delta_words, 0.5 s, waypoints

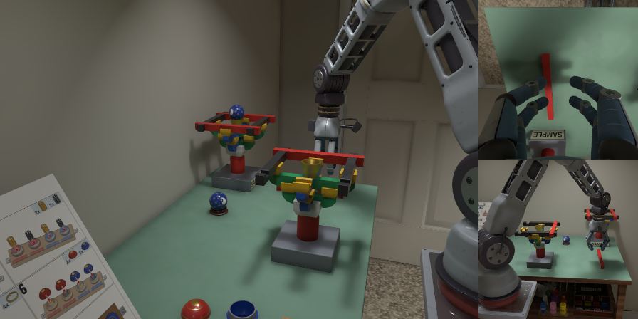R 242 380 1058, 0 100 0, -34 0 -94, 35, tips 18 -25 147, 18 26 146, -18 26 147, -18 -25 146. Base. Camera 1263, -1 32 95, 100 2 0

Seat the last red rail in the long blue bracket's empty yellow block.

R right 4 down 50 away 29 tipaway 0t500501500i500499500m500499500r500501500 B500500500
